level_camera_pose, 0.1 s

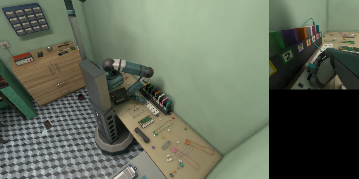R 128 1219 994, 52 68 52, 71 -1 -70, 4, tips 18 33 106, 18 60 107, 6 44 63. Base. Camera 1249, 1 73 69, 100 -1 0
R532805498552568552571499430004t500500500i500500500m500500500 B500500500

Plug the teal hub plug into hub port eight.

R532803498557562554568500427000t501517491i503484490
